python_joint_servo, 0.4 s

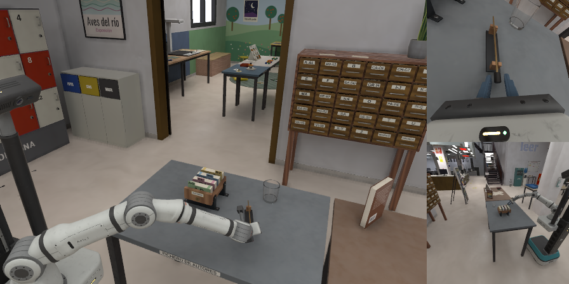R joints -30 63 56 61 46 -125, 697 525 34, 7 76 -64, 88 25 40, 27. Torso joints 461. Base. Camera 847 -442 926, -29 85 -43, 94 33 1
arm.servo_j([-0.520, 1.097, 0.979, 1.059, 0.798, -2.181])
arm.gripper.move(0.027)
torso.move(0.461)
base.move(0.000, 0.000, 0.000)

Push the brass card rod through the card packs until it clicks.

arm.servo_j([-0.519, 1.095, 0.980, 1.059, 0.799, -2.181])
arm.gripper.move(0.000)
